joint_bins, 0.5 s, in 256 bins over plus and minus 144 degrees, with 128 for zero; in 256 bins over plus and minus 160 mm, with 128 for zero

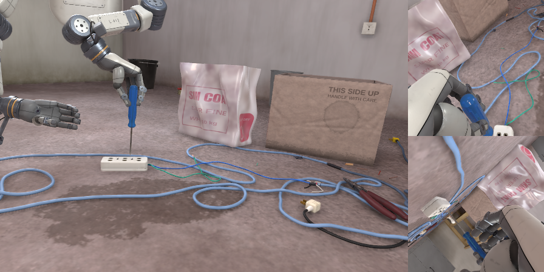R joints 26 19 -79 30 -4 66 -73, 391 -26 122, 74 67 3, -64 72 -28, 50, tips 15 14 124, 21 79 125, 4 79 125, -12 80 122, -27 82 109. L joints 51 12 -80 65 34 -115 173, 434 162 197, 20 18 -96, 43 -90 -8, 12, tips 15 -33 123, 21 -59 126, 5 -61 124, -13 -52 122, -28 -55 109. Torso joints 16. Camera 1246 157 329, -93 25 -26, 24 97 7

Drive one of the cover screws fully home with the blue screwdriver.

128 128 128 128 128 128 128 132 128 128 128 128 128 128 128 128 128 128 128 128 128 128 128 127 131 124 136 123 129 128 1 128 128 128 128 128 128 128 128 128 128 128 128 128 128 128 128
